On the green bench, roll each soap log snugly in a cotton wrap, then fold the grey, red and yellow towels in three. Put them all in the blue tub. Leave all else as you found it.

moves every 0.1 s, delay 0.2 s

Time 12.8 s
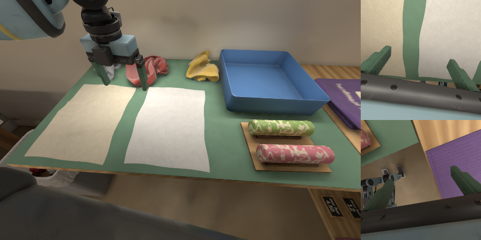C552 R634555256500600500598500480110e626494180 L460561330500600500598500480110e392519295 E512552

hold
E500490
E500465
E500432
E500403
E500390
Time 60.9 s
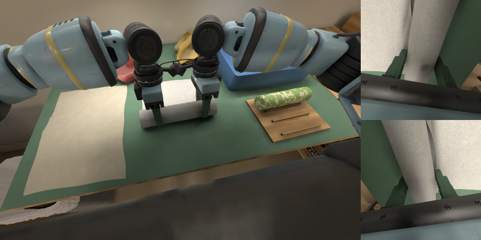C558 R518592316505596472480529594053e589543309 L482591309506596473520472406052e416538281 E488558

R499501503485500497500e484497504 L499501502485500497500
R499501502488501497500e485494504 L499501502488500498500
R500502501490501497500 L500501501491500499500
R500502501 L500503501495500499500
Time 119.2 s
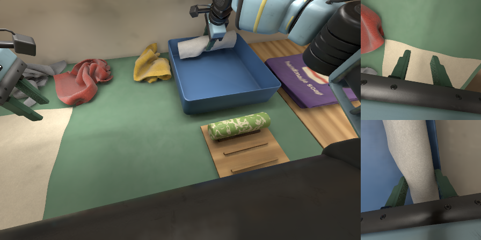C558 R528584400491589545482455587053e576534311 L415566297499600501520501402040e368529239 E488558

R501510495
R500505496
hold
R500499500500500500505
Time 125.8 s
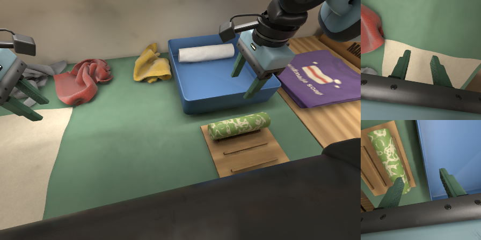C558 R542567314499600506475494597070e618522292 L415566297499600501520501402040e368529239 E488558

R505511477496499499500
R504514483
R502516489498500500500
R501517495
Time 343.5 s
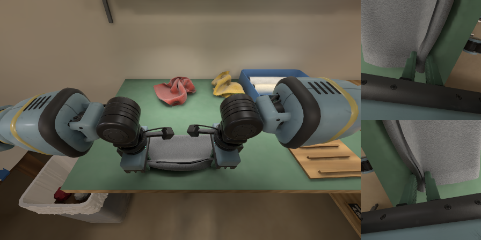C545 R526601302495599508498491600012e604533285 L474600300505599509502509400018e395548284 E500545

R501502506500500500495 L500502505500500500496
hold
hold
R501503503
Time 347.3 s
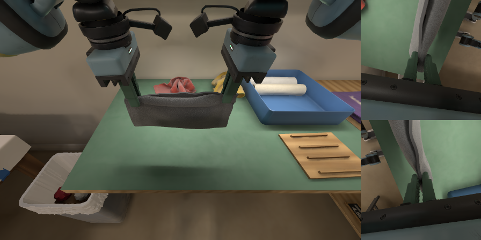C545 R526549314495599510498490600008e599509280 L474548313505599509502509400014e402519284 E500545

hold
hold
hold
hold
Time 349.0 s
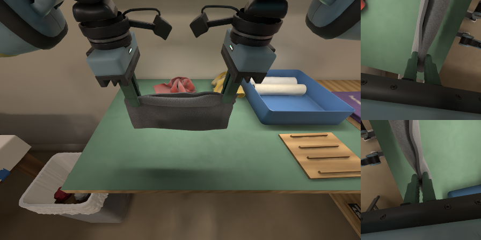C545 R526549314496599510498490600008e600509280 L474548313505599509502509400014e403519284 E500545

B506485500
B507482500
B509479500
B510476500
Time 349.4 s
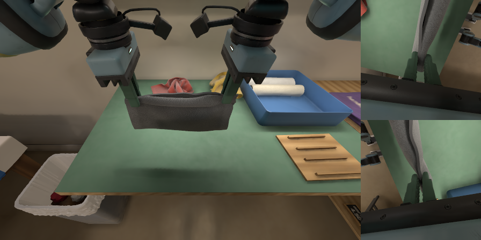C545 R526549314495599509498490600008e601509280 L474548313505599509502509400014e403519284 E500545

B511473500
B513470500
B514468500
B514466500
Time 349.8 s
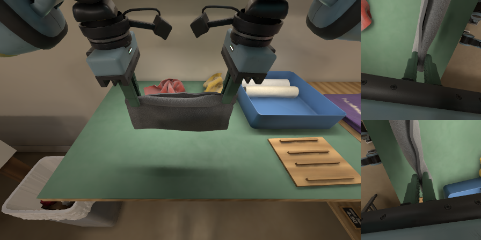C545 R526549314495599509498490600008e601509281 L474548313505599509502509400014e404519285 E500545

B514465500
B515463500
B516462500
B516461500
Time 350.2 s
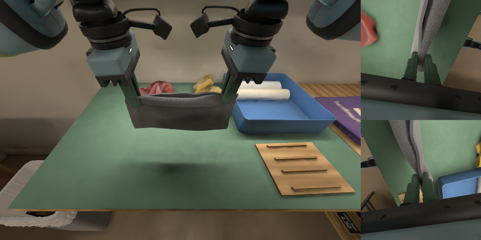C545 R526549314495599509498490600008e602509281 L474548313505599509502509400014e404519285 E500545

B516461500
B516462500
R499499500 B516463500
B515464500
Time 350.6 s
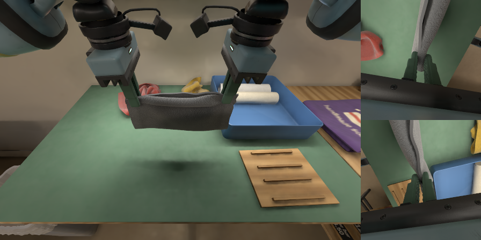C545 R526549314495599509498490600008e602509281 L474548313505599509502509400014e404519285 E500545

B515465500
B514467500
B513469500
B512471500
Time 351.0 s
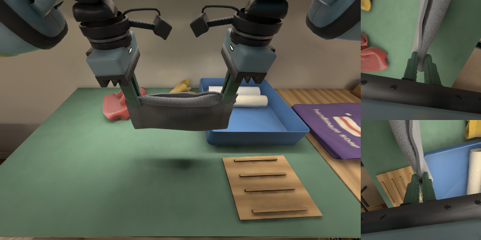C545 R526549314495599509498490600008e601509281 L474548313505599509502509400014e404519285 E500545

B511474500
B510477500
B508480500
B507483501
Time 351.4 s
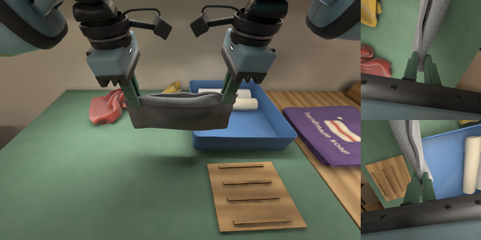C545 R526549314495599509498490600008e600509281 L474548313505599509502509400014e403519284 E500545

B505487500
B504491500
B502494500
hold
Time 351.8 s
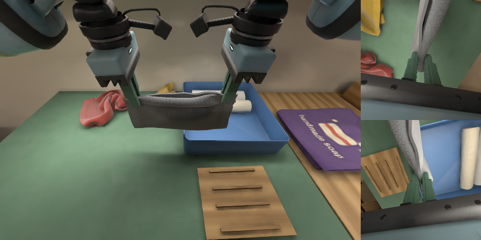C545 R526549314495599509498490600008e600509280 L474548313505599509502509400014e402519284 E500545

hold
hold
L499500500
hold
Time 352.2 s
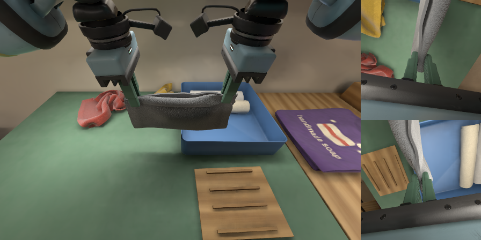C545 R526549314495599509498490600008e599509280 L474548313505599509502509400014e402519284 E500545

hold
hold
hold
hold
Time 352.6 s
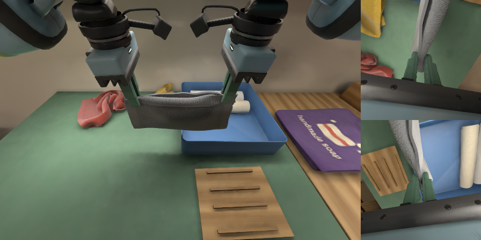C545 R526549314495599509498490600008e599509280 L474548313505599509502509400014e402519284 E500545

hold
hold
hold
hold
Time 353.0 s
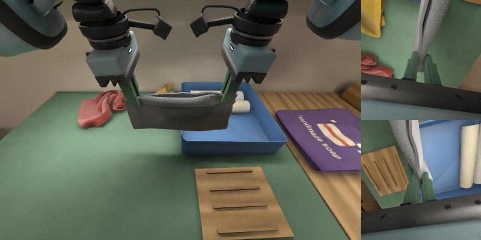C545 R526549314495599509498490600008e599509280 L474548313505599509502509400014e402519284 E500545

hold
hold
R505500500 L505500500
R509499500 L509499500501500500500
R513499501501500500500 L513499501
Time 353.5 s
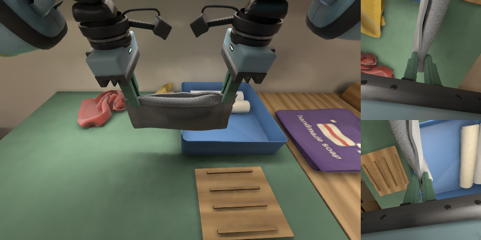C545 R526549314495599509498490600008e600509280 L474548313505599509502509400014e403519284 E500545

R516499501 L516499502501500500500
R518500502502500500500 L518500503502500500500
R520500503 L520500503
R523499504502500500500 L523499504502500500500
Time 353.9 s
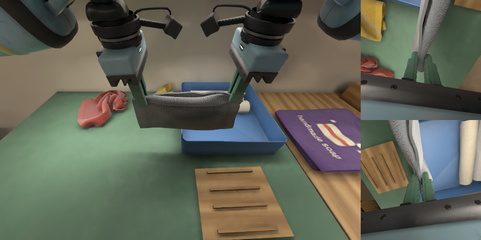C545 R533549315495599511498489599008e605511277 L480548313505599511502510401014e408518286 E500545

R525499505502500500500 L525499506502500500500
R526500506502500500500e517503488 L525500507503500500500
R526500508502500500500e516503488 L525500509e523494504
R526500509503500500500e515504489 L526500510503500500500
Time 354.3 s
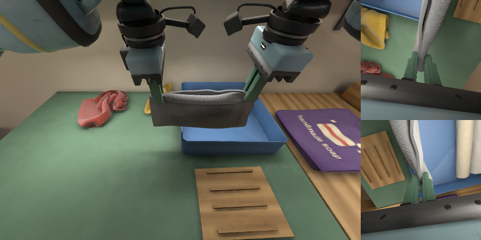C545 R543549317495599513498486599008e613513273 L490548315505599513502513401014e418516289 E500545

R525501510503500500500 L526501511504500500500
R525503511503500500500 L525504512504500500500
R524505513504500500500 L523505513504500499500
R523507514504500500500 L522507515504500500500
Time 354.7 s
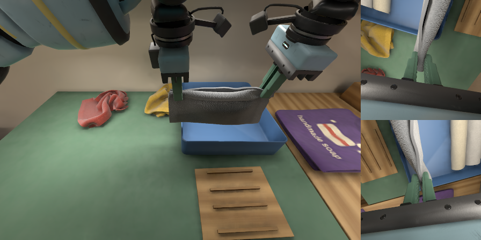C545 R554549321494598517498483599008e619516269 L501548320504598518502518402014e429515291 E500545

R521508515504500500500 L520508516503500500500
R519509518504500500500 L519509518503500500500
R516510520504500500500 L516510520504500500500
R512511522504500500500 L511512521504500500500
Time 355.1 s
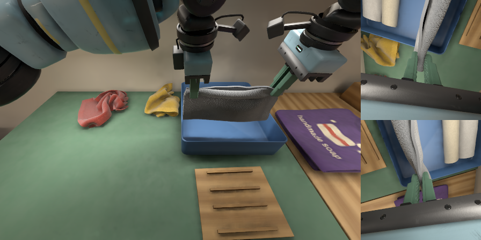C545 R564552327494597522498478597008e623520266 L511551327505597522502522402014e438517292 E500545

R508512523e498502503 L507513523503500500500
R504513523502501500500e494501507 L504513524503500500500
R503513523503501500500 L503514523
R502515523 L503515522502500500500
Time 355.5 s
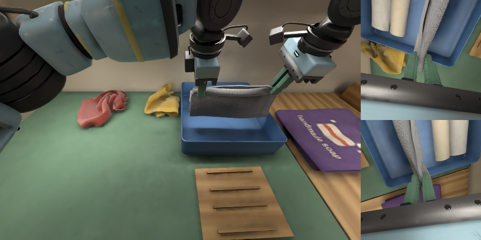C545 R568557337494596526498474597008e622522268 L515557336504596526501526404014e444520292 E500545

R502515521502500500500 L502515521e508506500
R501516517 L501516518502500500500
R500515514 L500515513
R500515511 L500515510
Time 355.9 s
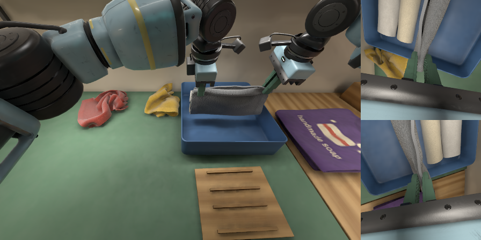C545 R569564346494596528498472596008e620525272 L516563346504596528502528404014e448523293 E500545

R501514508 L500514508
R500512506 L500512506
R500509505 L500509504
L500506502
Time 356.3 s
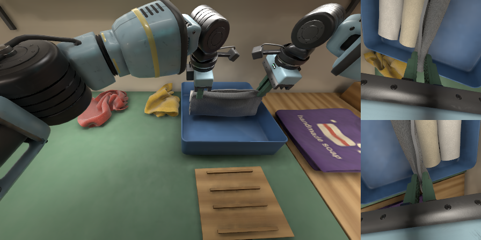C545 R569570351494596528498472596008e618528274 L517569350504596529502529404014e450527293 E500545

L500502501
R500500500
hold
hold
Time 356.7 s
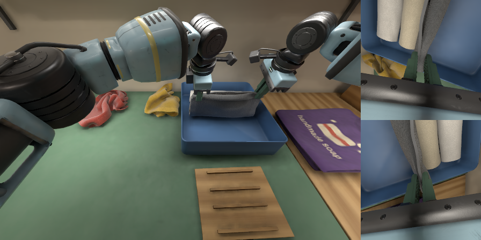C545 R569572352494596528498472596008e618528274 L516572351504596529501529404014e450528293 E500545

hold
hold
hold
R500503499 L500503499
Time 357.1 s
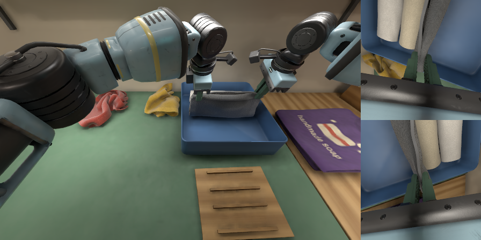C545 R569572352494596528498472596008e618528274 L517571351504595529501529404014e450528293 E500545

R500507497500500500500 L500508497499499500500
R500511496499500500500 L500512495498500500500
R500513494498500500500 L500513494497500500500
R500515492497500499500e503501497 L500514492497500500500
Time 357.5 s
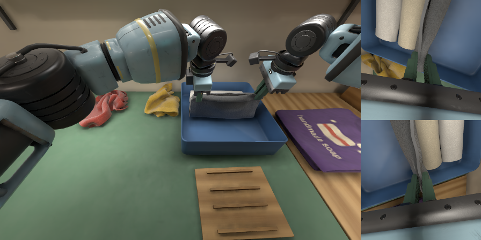C545 R569574351494596528498472596008e619529274 L517574350504596528502528404014e449530294 E500545

R500516489497500499500 L500516489497500500500
R500515488497500500500 L499516488497500500500
R500516486497500500500 L499516487496500500500
R500515486497500500500 L500514486497500499500
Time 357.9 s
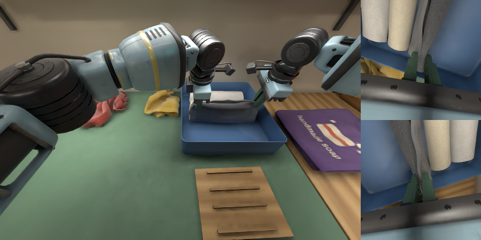C545 R569581347495597524498476597008e620531273 L517581346504597524502524403014e448533295 E500545

R500514486497500500500 L500513485497500500500
R500514486497500500500 L500514485497500500500
R500514486497500500500 L500514486497500500500e496504501
R500514486 L500514486497500500500
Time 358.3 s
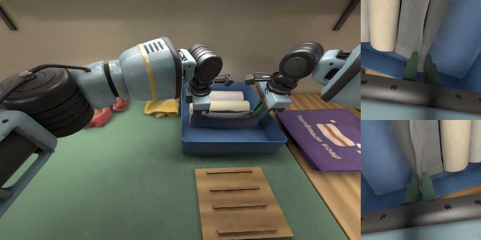C545 R569588341495598519498481598008e622534271 L517587340505598520502519402014e445537295 E500545

R500514486498500500500 L500512485497500500500
R501513487498500500500 L500512486
R500511488498500500500 L500510488498500500500
R500509490498500500500 L500508491
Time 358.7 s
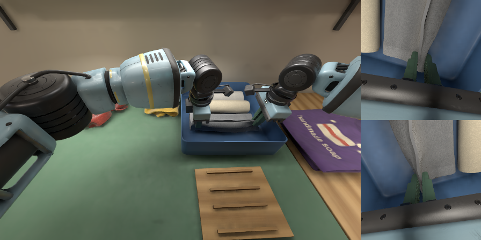C545 R569594335495599516498484599008e625536269 L517592334505599516502516401014e443539295 E500545

R500507493 L500506493
R500504496 L500504495499500500500
R500501498499500500500
hold
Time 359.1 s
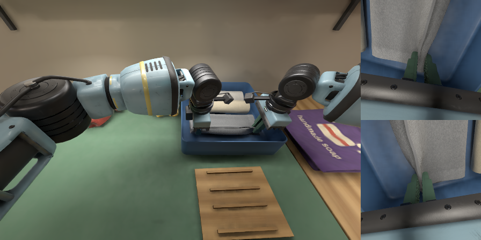C545 R569597331495599515498485599008e626538268 L517596330505599514502514401014e442541296 E500545

hold
R500500498498500500511 L500499498499500500510
R500500495497500500522 L500499496498500500518
R500499494497500500500 L500500495497500500500
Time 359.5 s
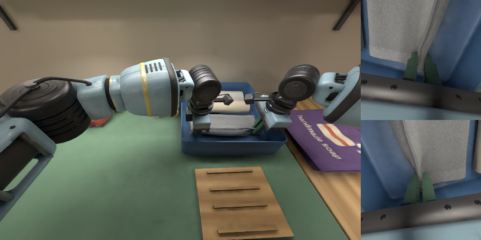C545 R569597331495599514498486599009e626537268 L517596330505599514502513401018e442541296 E500545

R500499494497500500510 L500500495497500500509
R500499494497500500500e500497500 L500499495497500500500
R500499494497500500511e500496500 L500499494497500500510e500498500
R500499494497500500500e500498500 L500499495497499500500
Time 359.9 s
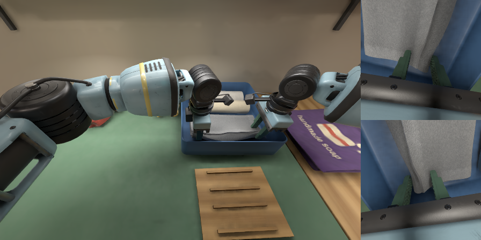C545 R569597328495599509498491600040e626537267 L516596328505599509502509400041e442541296 E500545

R500499495498500500500e500499500 L500499496
R500501496 L500500497498500500500
R500499499499500500500
R500495499 L500495499
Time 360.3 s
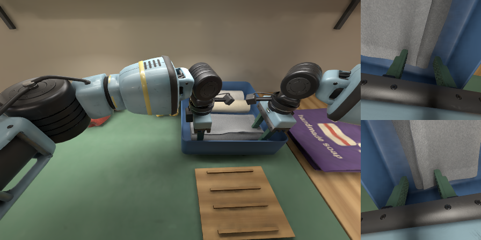C545 R569595325495600506498494600051e626535267 L516594325505600506502506400050e442540295 E500545

R499490499 L500491498
R500485499 L500485499
R500483499 L500482499
R500481499 L500481500e502487499
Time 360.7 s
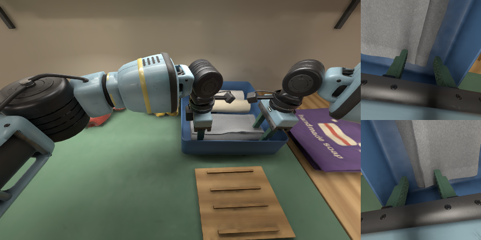C545 R569592325495600505498495600051e626534267 L517591325505600505502505400050e442538295 E500545

R500481500 L501481500
R500481501 L500481501
R500483501 L500483501
R499484501 L500485502
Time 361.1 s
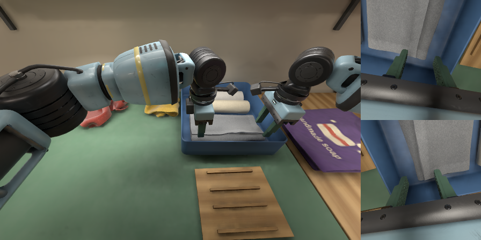C545 R569585325495600505498495600051e626532267 L517584325505600505502505400050e442535295 E500545

R500487501 L500488501
L500493500
R500498500
hold
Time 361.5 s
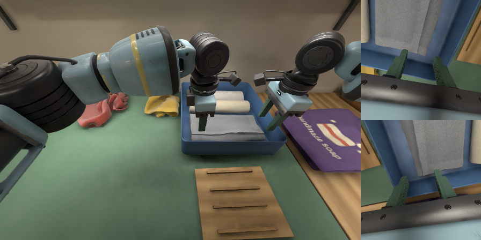C545 R569579326495600505498495600051e625530267 L517578326505600505502505400050e443532295 E500545

R500500500
L499500500
R500497498500500501500 L495496500501497500500
R499492496500500502500 L491492501502494500500
R497488495500500502500 L488488501503492500500
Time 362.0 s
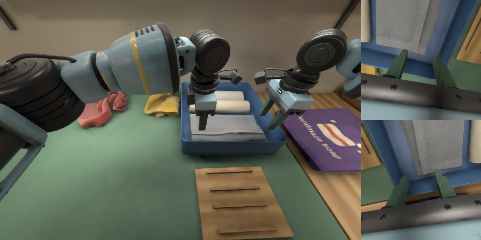C545 R569579325495600505498495600051e626530267 L516578325505600505503505400050e442532295 E500545

R497486494500500503500 L485485500503490500500
R496484491500500503500 L481486501504488499500e481488498
R495482489500500504500 L478489501504486499500
R493482487500501505500e505494492 L476493501504485498500
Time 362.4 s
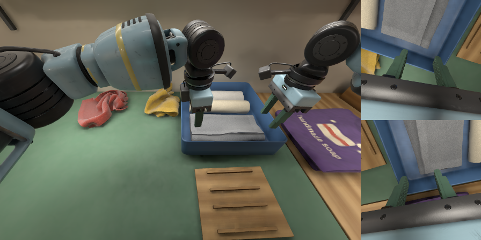C545 R568574323491599505499495600051e627528265 L511572326504599510516510402050e435528294 E500545

R492483486500501505500e506494491 L475496503505485497500
R491484484501500506500e506497491 L474499504505485497500
R490486483501499507500e507499490 L474499504504485497500
R490487483500499507500e506499491 L474499506505485496500
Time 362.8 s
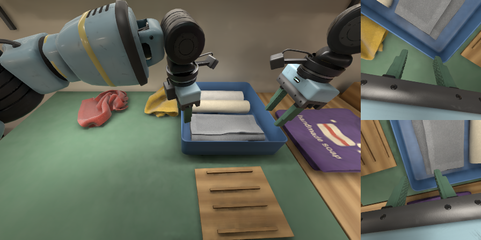C545 R565566317484599506500494600051e629527261 L500569327505598519538516409050e423526293 E500545

R489487483500500507500e505499492 L474499507505485496500
R488488483501500506500e505500492 L473500507505485496500
R487489483501499506500e505499492 L473499508505485496500
R487490482500499506500 L472499509505484496500
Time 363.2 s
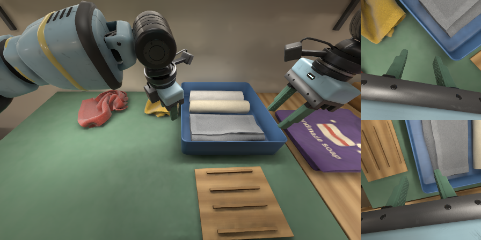C545 R560560310474596507500493600051e632526257 L488569329505596527559519421050e412526290 E500545

R487491482500500506500 L472499510504485497500
R487493482501500506500 L472500510504486497500
R487493483501499506500 L473499511505486497500
R488495485500499505500 L476499510504487497500
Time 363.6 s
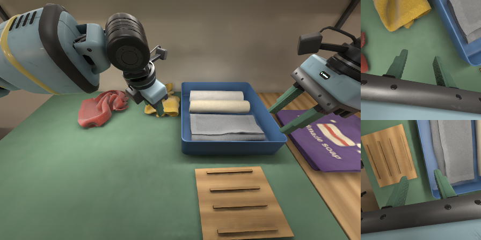C545 R555556302466594508500492600051e634526254 L476569333503594535576520438050e402527286 E500545

R489497486500500504500 L478500509503489497500
R491498489500500503500 L482500507503491498500e488499493
R494498492500499502500 L486500505502493499500
R497499495 L493500503
